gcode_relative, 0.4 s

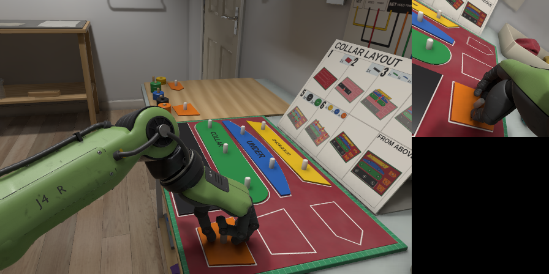R 577 -485 31, 5 -2 -100, 57 -82 5, 23, tips 15 28 124, 24 66 125, 6 66 125, -10 41 65. Base. Camera 242 -650 397, 76 47 -45, 54 -84 3

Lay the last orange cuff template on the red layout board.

G91 G1 X-6.2 Y-5.8 Z47.5 A0.0 B0.0 C-5.6 S22.5
M100 (thumb) -0.1 1.0 0.0
